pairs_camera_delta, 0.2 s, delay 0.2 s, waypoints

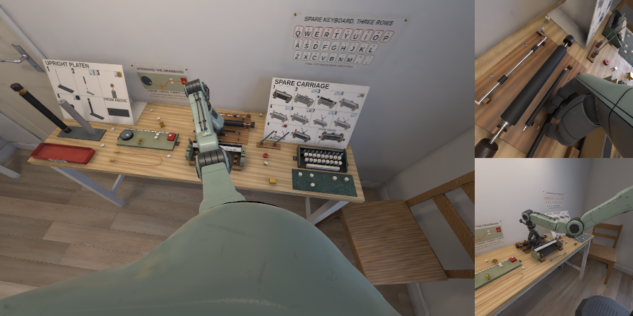R -145 -145 950, -40 45 80, 91 31 28, 18, tips 20 37 148, 31 75 150, 8 74 150, -14 48 80. Base. Camera 758, 0 -54 -84

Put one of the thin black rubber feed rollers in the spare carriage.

position x=-27 y=-10 z=-11 rotation rx=+0.2 ry=-0.1 rz=-0.2 grip=+1 thumb thumb_x=+0 thumb_y=+1 thumb_z=-1 index index_x=+0 index_y=+0 index_z=+0 middle middle_x=+0 middle_y=+0 middle_z=+0 ring ring_x=+0 ring_y=+0 ring_z=+0 | base forward=+0 left=+0 turn_left=+0.0
